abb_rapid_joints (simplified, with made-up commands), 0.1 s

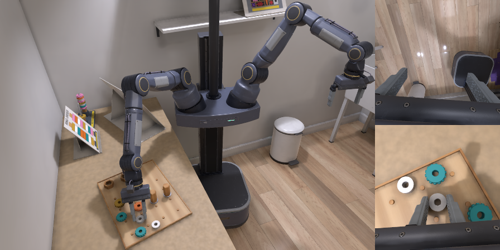R joints 27 61 0 68 1 17 141, 650 -411 830, 50 5 -87, 10 -100 0, 32. L joints 31 13 -2 83 -17 73 -30, 388 498 1120, 0 0 -100, 0 -100 0, 110. Torso joints 587. Base. Camera 1331 -228 1730, -82 4 -57, 8 100 -5
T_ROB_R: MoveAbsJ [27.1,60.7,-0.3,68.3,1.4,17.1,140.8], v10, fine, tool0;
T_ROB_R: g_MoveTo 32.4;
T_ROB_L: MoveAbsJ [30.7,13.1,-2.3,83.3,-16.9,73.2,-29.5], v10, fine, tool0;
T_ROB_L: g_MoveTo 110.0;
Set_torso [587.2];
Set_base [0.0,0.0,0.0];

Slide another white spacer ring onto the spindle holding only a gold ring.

T_ROB_R: MoveAbsJ [26.6,58.9,-0.6,69.3,1.6,17.9,141.0], v80, fine, tool0;
T_ROB_R: g_MoveTo 0.0;
